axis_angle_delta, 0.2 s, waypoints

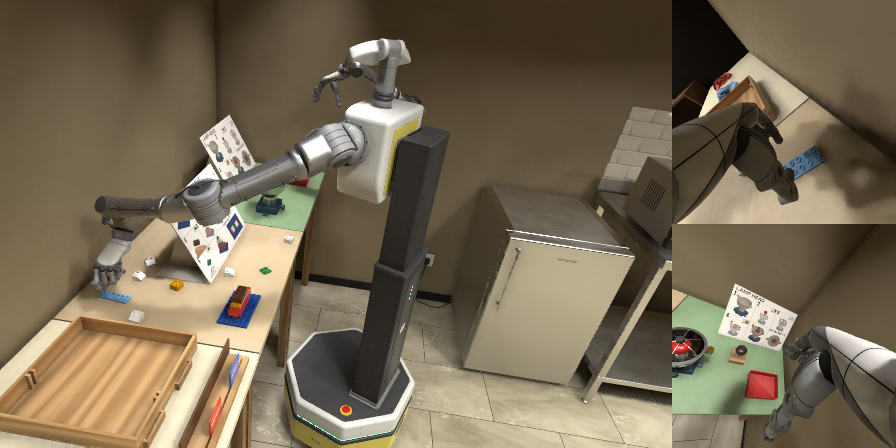R 505 -456 471, 0 0 -100, 100 0 0, 104, tips 9 -10 133, 25 112 135, 7 113 135, -11 113 131. L 599 642 53, -1 0 -100, 28 -96 0, 26, tips 15 -21 122, 17 -80 123, 7 -47 80, -11 -44 71. Base. Camera -468 1309 951, 38 -79 -48, -87 -49 11

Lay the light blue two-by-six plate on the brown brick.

right position: 0.0 0.0 0.0
left position: 0.0 -0.1 -0.4; rotation: -0.03 -0.70 -0.71 0.4; gripper: 2.6; thumb: 0.0 0.0 0.0; index: 0.0 0.0 0.0; middle: 0.0 0.0 0.0; ring: 0.0 0.0 0.0
base: 0.0 0.0 0.0
